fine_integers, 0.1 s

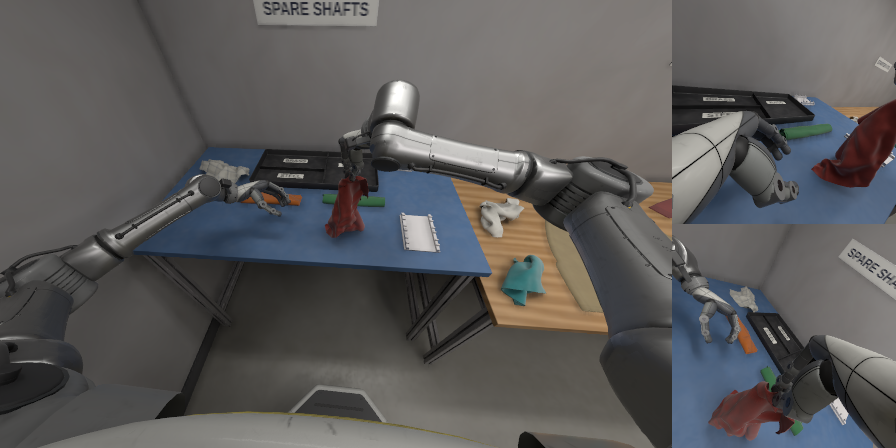R 643 15 266, 3 2 -100, 85 53 3, 0, tips 16 37 133, 25 49 134, 7 52 136, -11 52 131. L 658 235 111, -16 -75 -64, -98 21 0, 40, tips 14 -23 134, 25 -79 135, 7 -79 135, -11 -79 131. Base. Head 5 48. Camera 135 9 630, 66 6 -75, 9 -100 0
64319,1475,26629,15211,27321,430,0,1646,3737,13329,2453,4911,13400,675,5157,13587,-1108,5162,13148,65808,23519,11134,14885,-18458,6991,3991,1399,-2264,13404,2491,-7871,13535,657,-7880,13524,-1122,-7870,13095,0,0,0,873,8381

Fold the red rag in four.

64775,1059,30329,15401,27086,679,0,2117,7486,11471,1786,2974,12279,527,3971,12898,-1109,5234,13146,65812,23519,11159,14888,-18461,6991,3968,1421,-2329,13422,2486,-7794,13540,653,-7810,13521,-1204,-7908,13087,0,-1,0,870,8381
